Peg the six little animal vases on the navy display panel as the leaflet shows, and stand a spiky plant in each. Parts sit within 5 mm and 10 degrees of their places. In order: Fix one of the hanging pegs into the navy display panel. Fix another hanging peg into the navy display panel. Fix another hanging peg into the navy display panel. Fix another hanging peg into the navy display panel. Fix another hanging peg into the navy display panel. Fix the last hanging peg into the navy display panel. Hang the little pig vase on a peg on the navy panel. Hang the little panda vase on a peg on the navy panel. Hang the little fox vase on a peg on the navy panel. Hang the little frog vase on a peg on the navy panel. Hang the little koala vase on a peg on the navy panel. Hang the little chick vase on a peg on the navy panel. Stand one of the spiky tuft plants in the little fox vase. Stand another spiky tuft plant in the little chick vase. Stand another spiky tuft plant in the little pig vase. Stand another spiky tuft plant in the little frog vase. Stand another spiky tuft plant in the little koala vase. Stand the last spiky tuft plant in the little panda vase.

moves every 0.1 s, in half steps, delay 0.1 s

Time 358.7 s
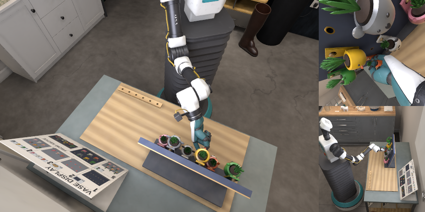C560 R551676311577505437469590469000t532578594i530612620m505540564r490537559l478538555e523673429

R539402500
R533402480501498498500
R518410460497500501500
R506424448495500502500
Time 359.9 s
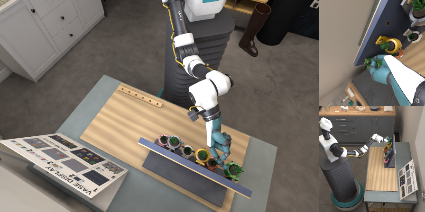C560 R559648294577504437468589467000t532578594i529610621m505540564r490537559l478538555e529655408

hold
R516496494499500497500
R528496486
R531496485
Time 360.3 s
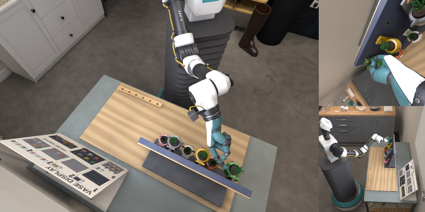C560 R560648293577503437469589467000t532578594i529610621m505540564r490537559l478538555e530653407

R523496488
R515498491
R509496495
hold
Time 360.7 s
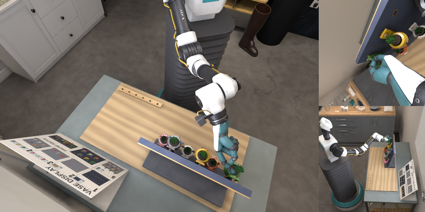C560 R564648290577503437469589467000t532578594i529610621m505540564r490537559l478538555e532651406

hold
hold
hold
hold
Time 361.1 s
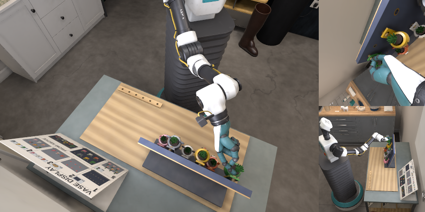C560 R565648290577503437469589467000t532578594i529610621m505540564r490537559l478538555e532650406

R502498501
R502500501501502503500
R500498500
R500496500
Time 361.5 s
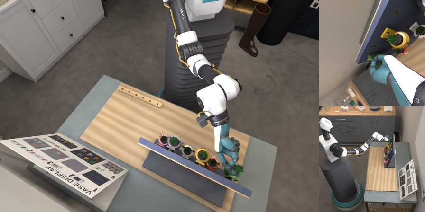C560 R565649289577504436468589468000t532578594i528609621m505540564r490537559l478538555e532650406

R498496499
R498496499i501500500
R498496499
R499496497i502501500
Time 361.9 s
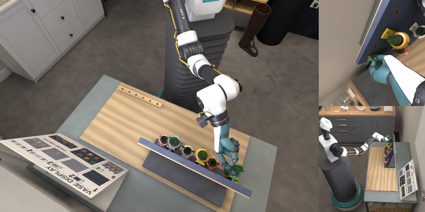C560 R564649289577504436468589468000t532578594i528609621m505540564r490537559l478538555e532650405

hold
R500496500i502502500
hold
hold
